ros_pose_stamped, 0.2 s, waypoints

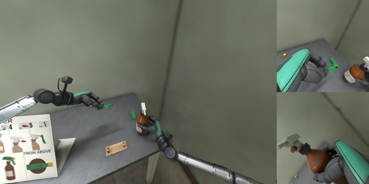R 482 4 968, 42 91 -9, 91 -42 1, 67, tips 17 8 125, 21 90 128, 4 89 125, -12 89 122, -27 88 110. L 466 237 1098, 1 -71 -70, -99 -12 11, 0, tips 15 -40 124, 24 -51 125, 5 -55 125, -10 -43 56, -22 -42 51. Base. Camera 100 6 1444, 82 6 -56, 7 -100 0
right_pose: {position: {x: 0.4823, y: 0.0045, z: 0.9678}, orientation: {x: -0.618, y: -0.401, z: -0.572, w: 0.361}}
right_gripper: {position: 0.0666}
right_thumb: {thumb_x: 0.0165, thumb_y: 0.0080, thumb_z: 0.1250}
right_index: {index_x: 0.0205, index_y: 0.0904, index_z: 0.1277}
right_middle: {middle_x: 0.0041, middle_y: 0.0888, middle_z: 0.1251}
right_ring: {ring_x: -0.0121, ring_y: 0.0890, ring_z: 0.1216}
right_little: {little_x: -0.0275, little_y: 0.0879, little_z: 0.1096}
left_pose: {position: {x: 0.4661, y: 0.2369, z: 1.0977}, orientation: {x: 0.705, y: -0.594, z: 0.255, w: 0.292}}
left_gripper: {position: 0.0000}
left_thumb: {thumb_x: 0.0150, thumb_y: -0.0403, thumb_z: 0.1238}
left_index: {index_x: 0.0235, index_y: -0.0507, index_z: 0.1247}
left_middle: {middle_x: 0.0051, middle_y: -0.0548, middle_z: 0.1245}
left_ring: {ring_x: -0.0104, ring_y: -0.0432, ring_z: 0.0560}
left_little: {little_x: -0.0221, little_y: -0.0419, little_z: 0.0512}
base: {forward: 0.0000, left: 0.0000, turn_left: 0.000}

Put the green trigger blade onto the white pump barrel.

right_pose: {position: {x: 0.4820, y: 0.0054, z: 0.9676}, orientation: {x: -0.626, y: -0.383, z: -0.582, w: 0.350}}
right_gripper: {position: 0.0519}
right_thumb: {thumb_x: 0.0147, thumb_y: 0.0441, thumb_z: 0.1180}
right_index: {index_x: 0.0205, index_y: 0.0791, index_z: 0.1285}
right_middle: {middle_x: 0.0040, middle_y: 0.0695, middle_z: 0.1221}
right_ring: {ring_x: -0.0121, ring_y: 0.0823, ring_z: 0.1216}
right_little: {little_x: -0.0276, little_y: 0.0891, little_z: 0.1096}
left_pose: {position: {x: 0.4418, y: 0.1823, z: 1.1020}, orientation: {x: 0.681, y: -0.532, z: 0.344, w: 0.367}}
left_gripper: {position: 0.0004}
left_thumb: {thumb_x: 0.0103, thumb_y: -0.0532, thumb_z: 0.1187}
left_index: {index_x: 0.0228, index_y: -0.0482, index_z: 0.1238}
left_middle: {middle_x: 0.0051, middle_y: -0.0446, middle_z: 0.1191}
left_ring: {ring_x: -0.0108, ring_y: -0.0428, ring_z: 0.0555}
left_little: {little_x: -0.0214, little_y: -0.0410, little_z: 0.0520}
